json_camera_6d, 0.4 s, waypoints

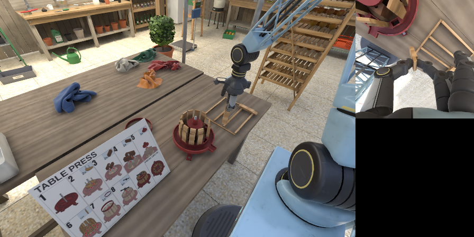R 267 -66 854, -1 71 70, 19 -69 70, 2, tips 0 -15 175, 30 103 173, 0 10 178, -30 102 173. Camera 744, 2 -72 -70
{"arm": {"position": [0.267, -0.066, 0.854], "rotation": [-0.982, -0.141, 0.125, 0.188, -0.685, 0.704], "gripper": 0.002, "thumb": [0.000, -0.015, 0.175], "index": [0.030, 0.103, 0.173], "middle": [0.000, 0.010, 0.178], "ring": [-0.030, 0.102, 0.173]}}

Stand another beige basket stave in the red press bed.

{"arm": {"position": [0.222, -0.063, 0.811], "rotation": [-0.710, -0.496, 0.499, 0.704, -0.514, 0.491], "gripper": 0.000, "thumb": [0.000, 0.010, 0.161], "index": [0.030, 0.099, 0.175], "middle": [0.000, -0.030, 0.153], "ring": [-0.030, 0.099, 0.175]}}
